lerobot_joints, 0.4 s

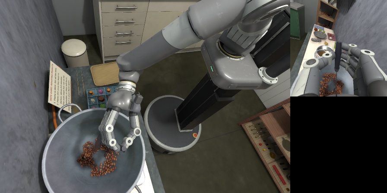R joints -41 49 -31 110 -31 -99 131, 594 392 427, 18 94 -28, 93 -7 36, 10, tips 0 -19 176, 30 14 177, 0 14 177, -30 13 177. Torso joints 955. Base. Camera 615 505 950, -21 -47 -86, -98 11 18
{"j1.pos": -40.9, "j2.pos": 49.5, "j3.pos": -31.3, "j4.pos": 110.5, "j5.pos": -31.3, "j6.pos": -99.2, "j7.pos": 131.4, "grip.pos": 6, "thumb_x.pos": 0.0, "thumb_y.pos": -19.3, "thumb_z.pos": 175.8, "index_x.pos": 30.3, "index_y.pos": 14.3, "index_z.pos": 177.4, "middle_x.pos": 0.0, "middle_y.pos": 13.7, "middle_z.pos": 176.9, "ring_x.pos": -30.3, "ring_y.pos": 13.1, "ring_z.pos": 177.5, "t1.pos": 955.1, "forward.pos": 0.0, "left.pos": 0.0, "turn_left.pos": 0.0}

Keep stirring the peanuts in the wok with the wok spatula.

{"j1.pos": -37.5, "j2.pos": 47.1, "j3.pos": -24.7, "j4.pos": 114.3, "j5.pos": -27.4, "j6.pos": -103.4, "j7.pos": 134.5, "grip.pos": 0, "thumb_x.pos": 0.0, "thumb_y.pos": 8.8, "thumb_z.pos": 162.7, "index_x.pos": 30.3, "index_y.pos": -0.7, "index_z.pos": 170.9, "middle_x.pos": 0.0, "middle_y.pos": -2.9, "middle_z.pos": 169.8, "ring_x.pos": -30.3, "ring_y.pos": -0.1, "ring_z.pos": 172.0, "t1.pos": 955.3, "forward.pos": 0.0, "left.pos": 0.0, "turn_left.pos": 0.0}
